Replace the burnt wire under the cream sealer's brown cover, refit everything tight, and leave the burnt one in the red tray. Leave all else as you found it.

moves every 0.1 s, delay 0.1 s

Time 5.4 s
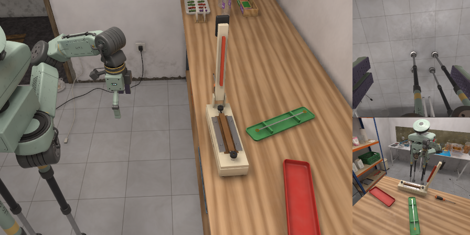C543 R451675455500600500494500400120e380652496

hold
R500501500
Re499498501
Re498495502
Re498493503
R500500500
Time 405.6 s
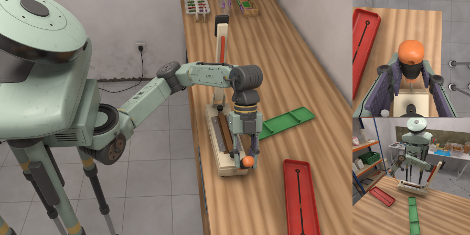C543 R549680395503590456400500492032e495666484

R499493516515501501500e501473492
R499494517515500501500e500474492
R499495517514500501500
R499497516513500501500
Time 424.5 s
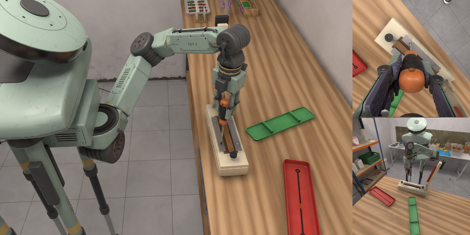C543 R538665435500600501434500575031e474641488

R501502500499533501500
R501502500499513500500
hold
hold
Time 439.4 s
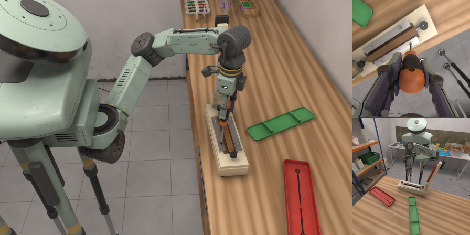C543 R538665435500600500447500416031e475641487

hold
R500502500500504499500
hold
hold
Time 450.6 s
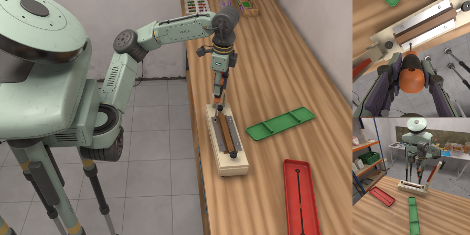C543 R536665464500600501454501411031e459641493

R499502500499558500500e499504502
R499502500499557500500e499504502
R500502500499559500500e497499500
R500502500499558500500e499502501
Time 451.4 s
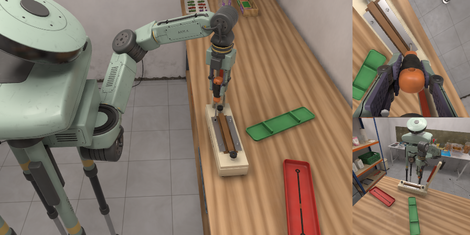C543 R535665465500600501419500559031e458641493

R501502501499554501500e503505502
R500502500499534500500
R500502500500512500500
hold
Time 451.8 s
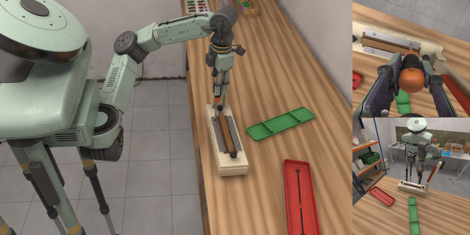C543 R535665465501600501467499594031e459643494

hold
R500498500
R500494500499497501500
R500494499499477500500e496487495
R500497498500455500500e495489496
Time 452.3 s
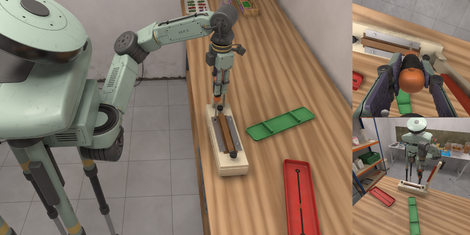C543 R535664465500600500466500594031e459643493

R499499499500445500500e498496498
R500500499500444500500e499498499
R501500499500444500500e501499499
R501499499500444500500e502501500
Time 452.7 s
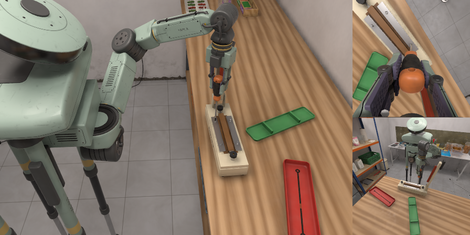C543 R535663464500600500407500536031e458639492

R501500499500443500500e501500500
R501500499500443500500e501499500
R501500499500444500500e501501500
R501500500500444500500e501501500
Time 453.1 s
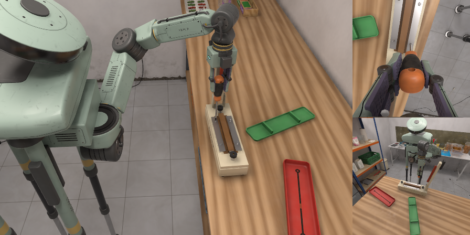C543 R536663464500600500412500452031e458639492

R501499500500444500500e501499499
R501499500500445500500e501499499
R501500500500444500500e501501500
R501500501500442500500e501501501
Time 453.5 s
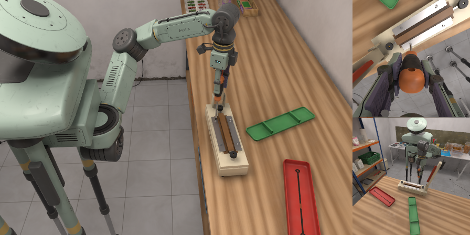C543 R536663464500600500467500406031e459639492

R501500501500444500500e500500500
R501500501500444500500e499500500
R500500501500445499500e500500500
R500499501500443499500e500501501
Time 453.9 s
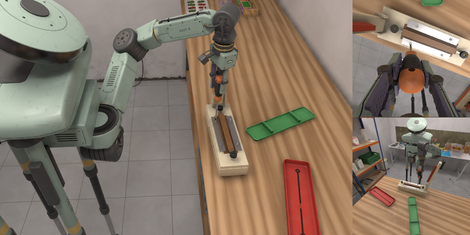C543 R536663464500600500559500419031e459639492

R500499501499443500500e500501500
R500500501499443500500e499499500
R499500501500443500500e498498500
R499500501500448500500e498499500
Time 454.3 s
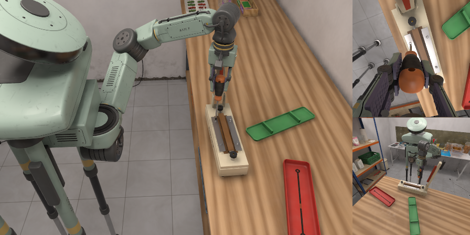C543 R536663465500600500598500482031e459639492

R499505501500467500500
R500508501500492500500
R500506500500522500500e502506503
R501502499500545500500e505509503
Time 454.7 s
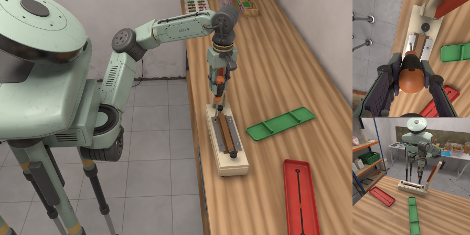C543 R536665465500600500595500530031e458640492

R501502499500555500500e504506502
R501502499500558500500e501501500
R501502499500557500500e500501500
R500502499500556500500e499500500
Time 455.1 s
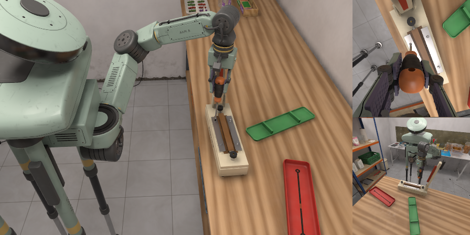C543 R536665465500600500590500456031e459641493

R500502499500556500500e499500500
R500502498500557499500e500502501
R500502498500559500500e499501501
R500502499500558500500e499501501
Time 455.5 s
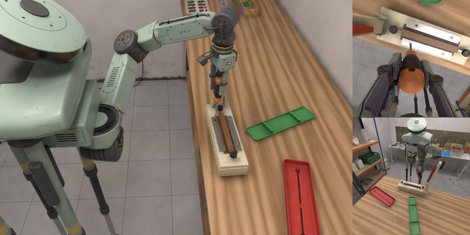C543 R536665464500600500526500404031e459641493

R499502499500558499500e498501501
R499502499499557499500e497500501
R500502500499558500500e499504502
R500502500499558500500e499502501
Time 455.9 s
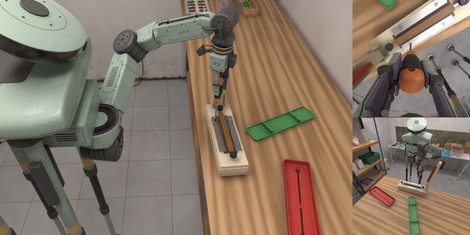C543 R535665464500600501445501417031e459641493

R500502500499557500500e497500500
R499502500499558500500e498502501
R499502500499558500500e498503502
R500502500499558500500e498502502
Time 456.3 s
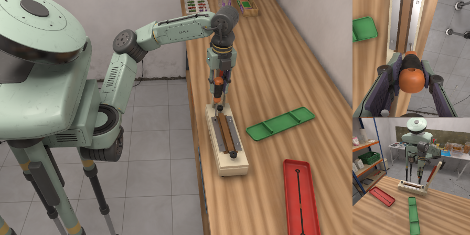C543 R535665464500600501401500487031e458641493

R500502501499557500500e498501501
R500502501499558500500e499502501
R500502501499557500500e501505502
R501502500500554500500e503505502
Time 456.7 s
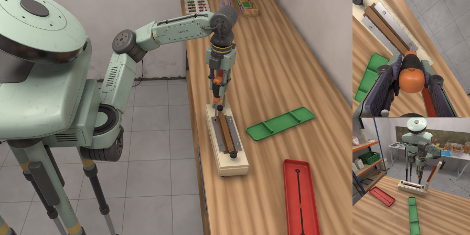C543 R535665465500600501425500566031e458641493

R501502500500535500500
hold
R500502500499503500500
hold
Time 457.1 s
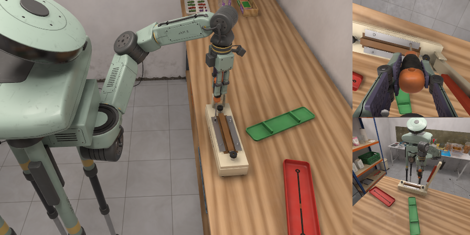C543 R535665465500600501468499595031e459643494

hold
R500498500e499496498
R500494500499496500500
R500494499499476500500
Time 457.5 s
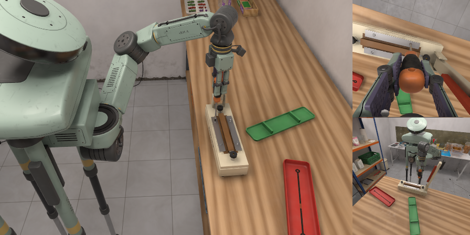C543 R535664465500600500468500595031e458642493

R500497499500455500500e497492497
R500499499500445500500e499495498
R500500499500444500500e500498499
R500500499500444500500e502501500
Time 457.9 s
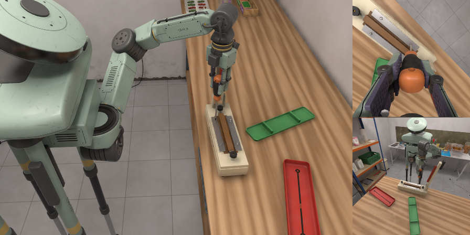C543 R535663465500600500422500563031e458640492

R500499498500444500500e502501500
R501500498500445500500e501498499
R501500499500443500500e500498499
R501500500500443500500e502501500
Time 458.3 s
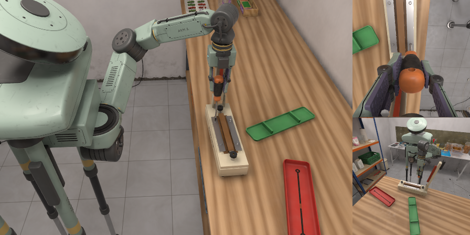C543 R535663464500600500401500484031e458639492

R501499500500444500500e502501500
R501499500500444500500e500499500
R501500500500443500500e498499500
R501500501500444499500e502501500
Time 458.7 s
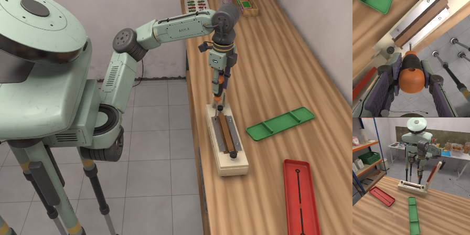C543 R536663464500600500449500414031e459639492

R502500501500444499500e501502501
R501500501499444500500e500500500
R500500501499443500500e500499499
R500499501500444500500e500499499
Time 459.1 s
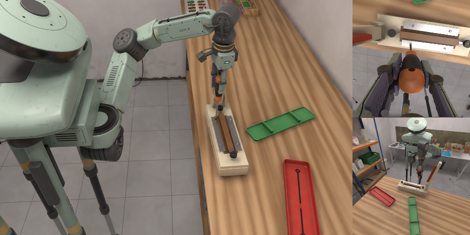C543 R536663464500600500531500405031e459639492

R500499501500443500500e501500500
R500500501500443500500e500501501
R500500501500442500500e498501501
R500500501500444500500e499500500
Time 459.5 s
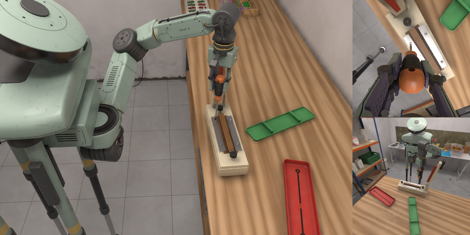C543 R536663465500600500592500461031e459639492

R499501501500447500500e497499500
R499504501500467500500
R500507500500492500500
R501506499500522500500e501505502
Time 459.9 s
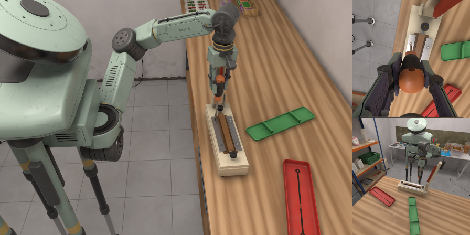C543 R536664465500600500595500531031e458639492

R501503499500545500500e506511504
R501502499500555500500e504507503
R501502499500558500500e499500500
R500502499500557500500e500503501
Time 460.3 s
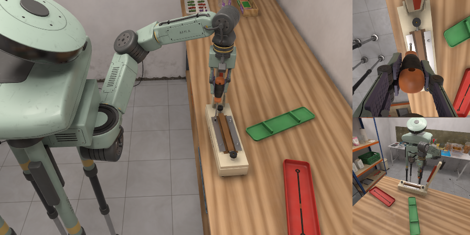C543 R536665465500600500597500476031e459641493

R500502499500557500500e499500500
R500502499500558500500e500502501
R500502499500557500500e499502501
R500502499500556500500e499501501
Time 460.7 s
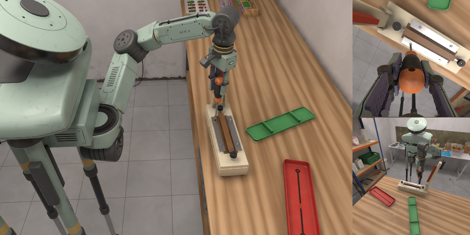C543 R536665464500600500535500406031e459641493

R500502499500556500500e499502501
R500502499500558500500e497499500
R499502499499559500500e498501501
R499502500499557500500e498503502
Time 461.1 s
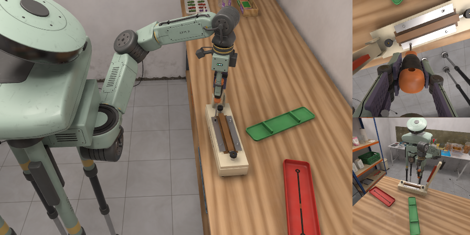C543 R536665464500600501462501407031e459641493

R499502500499557500500e498502501
R499502500499557500500e499502501
R500502500499557500500e498501501
R500502501499558500500e498501501
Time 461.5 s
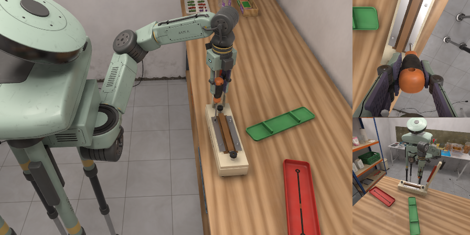C543 R535665464500600501406500467031e458641493

R500502501499557500500e499504502
R500502501499558500500e498501501
R500502500499557500500e499502501
R500502501499558500500e500503501
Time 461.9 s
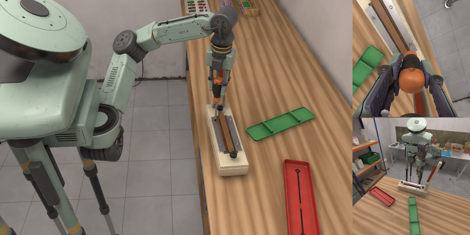C543 R535665465500600501413500549031e458641493

R501502501499554500500e501503501
R501502500499533500500
R500502499500513500500
hold
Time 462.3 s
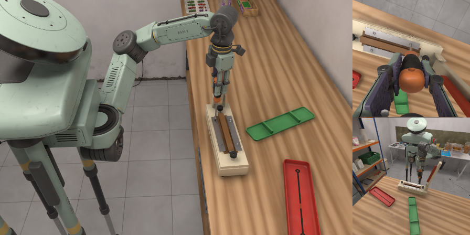C543 R535665465500600500466500594031e458642493

R500502500
R500501500
R500498500
R500494500499496500500e499493497
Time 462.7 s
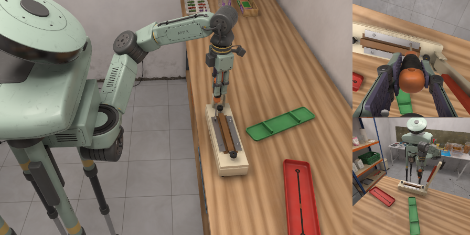C543 R535665465500600501469499595031e458642493

R500494499499476500500e497489496
R499497499500455500500e497492497
R500499499500446500500e500498499
R500500499500445500500e501501500
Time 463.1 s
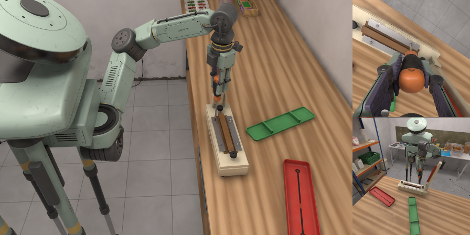C543 R535663465500600500437500578031e457639492

R501500499500443500500e501500500
R501499499500444500500e501500500
R501499499500444500500e501500500
R501500499500444500500e500500500
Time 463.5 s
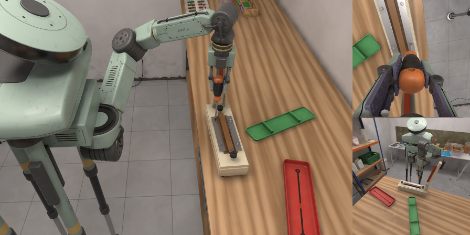C543 R535663464500600500400500504031e458639492

R501500499500443500500e500499499
R501500499500443500500e501501500
R501500500500444500500e501501500
R501500501500444500500e500500500
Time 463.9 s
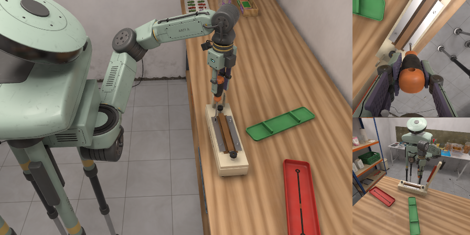C543 R536663464500600500439500421031e458639492

R501499501500443500500e500499500
R501499500500444500500e501500500
R501500501500444500500e501501500
R501500501500445500500e500501500
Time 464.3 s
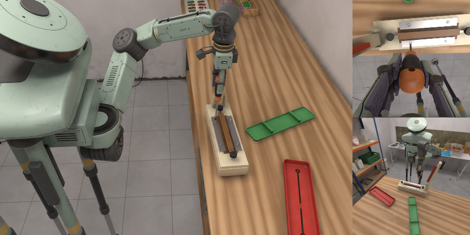C543 R536663464500600500511500401031e459639492

R500500501500444499500e499500500
R500500501500443499500e499500500
R500500501500443500500e500501501
R500499501500443500500e499501501
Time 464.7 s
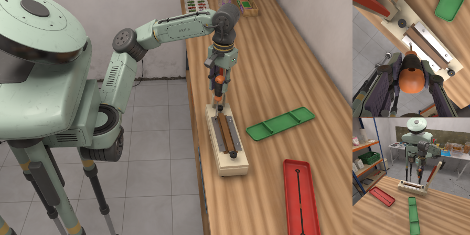C543 R536663465500600500581500442031e458639492

R499500501500443500500e499500500
R499501501500448500500e499502501
R500504501500466500500
R500507500500493500500
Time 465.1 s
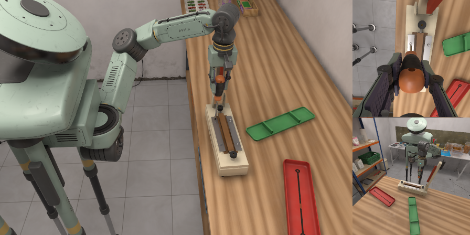C543 R536663465500600501598500522031e458640492

R500506500500522500500e501507503
R501502499500545500500e503506502
R501502499500555500500e501501500
R501502499500556500500e502503501
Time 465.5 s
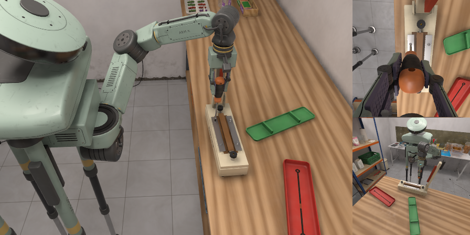C543 R536665465500600500599500487031e459641493

R500502499500557500500e500501501
R501502499500558500500e498497499
R500502499500557500500e500501500
R500502499500558500500e499501500
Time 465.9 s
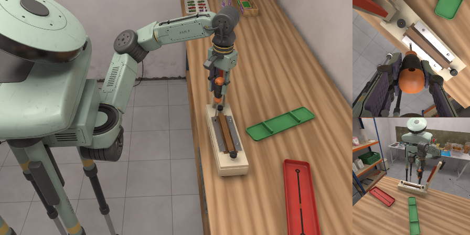C543 R536665464500600500556500417031e459641493

R500502499500559500500e500502501
R500502499500557500500e499502501
R499502499500557500500e496498500
R499502499500557499500e498502502
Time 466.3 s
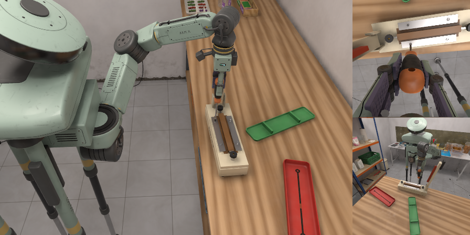C543 R536665464500600501483500401031e459641493

R499502500499556500500e498502502
R500502500499557500500e500503501
R500502500499557500500e499503501
R500502500500557500500e497499500
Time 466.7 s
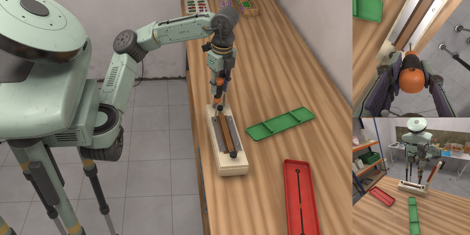C543 R535665464500600501415500448031e459641493

R499502500499557500500e498502502
R499502501499558500500e498503502
R500502501499559500500e497499500
R500502501499558500500e500503501
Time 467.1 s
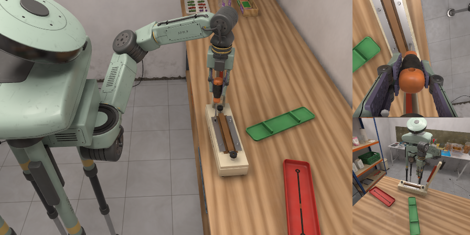C543 R535665465500600501409500540031e457641493

R501502500500557500500e501502501
R501502500500554501500e503505502
R501502500499534501500
hold
